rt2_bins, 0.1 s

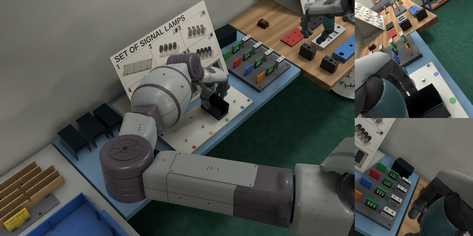R 539 -429 189, 0 1 -100, 100 -1 0, 27, tips 22 34 153, 29 81 154, 6 81 154. L 656 -47 65, -4 -1 -100, 1 100 -1, 42, tips 22 -28 153, 30 -90 154, 6 -91 154. Base. Camera 62 722 1173, 44 -44 -78, -71 -71 0

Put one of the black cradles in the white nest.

0 128 128 128 128 128 128 198 128 128 128 128 128 128 128 128 128 128 128 129 128 128 128 196 128 128 128 128 128 128 128 128 128 128 128 128
